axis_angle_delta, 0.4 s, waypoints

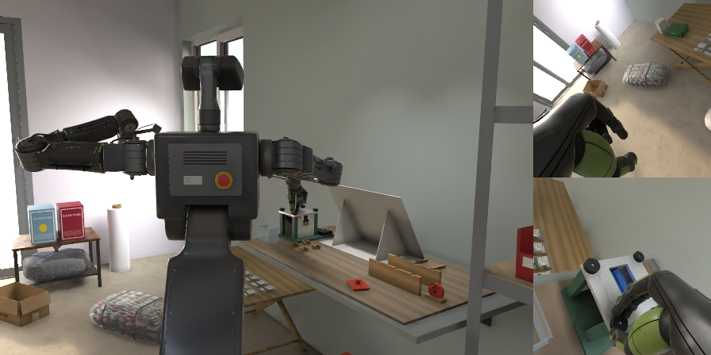R 677 -271 147, 1 1 -100, 94 -33 0, 15, tips 14 32 124, 24 60 124, 7 65 126, -11 43 56, -22 42 51. L 330 330 352, 0 0 -100, -94 -34 0, 9, tips 15 -29 124, 15 -64 125, 7 -44 74, -10 -40 66, -22 -39 60. Base. Camera -1280 -187 571, 99 2 -14, 2 -100 0

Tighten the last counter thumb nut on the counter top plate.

right position: -0.1 -0.2 0.0; rotation: -0.03 0.02 -1.00 2.6; gripper: 0.1; thumb: 0.6 2.8 -1.2; index: -0.2 -1.0 -0.3; middle: -0.2 -1.8 -0.8; ring: 0.1 -0.1 0.0; little: 0.1 0.0 0.0
left position: 0.0 -0.1 0.0; rotation: -0.08 0.82 -0.57 0.3; gripper: 0.9; thumb: 0.0 0.0 0.0; index: 0.0 0.0 0.0; middle: 0.0 0.0 0.0; ring: 0.0 0.0 0.0; little: 0.0 -0.1 -0.1
base: 0.0 0.0 0.0
